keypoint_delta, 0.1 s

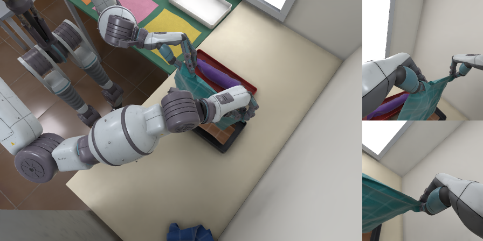R 190 713 284, 48 87 -6, 79 -40 46, 0, tips 18 48 153, 29 61 154, 6 61 155. L 30 719 446, 57 58 -58, -82 35 -46, 0, tips 18 -48 154, 29 -60 154, 6 -62 156. Base. Camera 1047, 0 94 34, 100 0 0

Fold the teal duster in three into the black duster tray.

R502500502498502496505498500t505521492i500487495m501493496 L500500502499500500499500500t506476492i500513495m501508495 B500500500
